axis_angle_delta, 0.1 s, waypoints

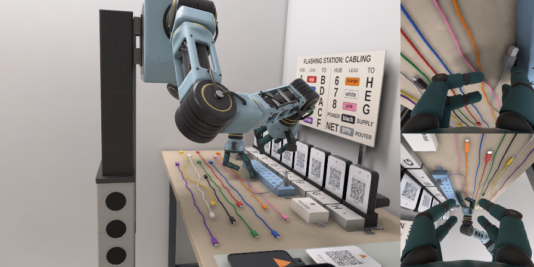R 334 -130 201, 0 71 -70, -100 0 0, 38, tips 19 -27 131, 19 27 131, -19 27 131, -19 -27 131. L 324 180 23, -7 -16 -99, 92 -39 0, 48, tips 19 80 124, 19 16 106, -19 16 106, -19 75 127. Base. Camera -70 -1040 407, 20 96 -18, 98 -20 3

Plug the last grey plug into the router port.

right position: -0.1 -0.1 0.0; rotation: 0.24 0.75 -0.62 0.6; index: 0.0 0.0 0.0; middle: 0.0 -0.1 0.0; ring: 0.0 0.0 0.0
left position: -0.4 0.1 -0.3; rotation: 0.95 -0.32 -0.02 0.9; gripper: 4.8; thumb: 0.0 0.0 0.0; index: 0.0 0.0 0.0; middle: 0.0 0.0 0.1; ring: 0.0 0.0 0.0
base: 0.1 0.0 0.0
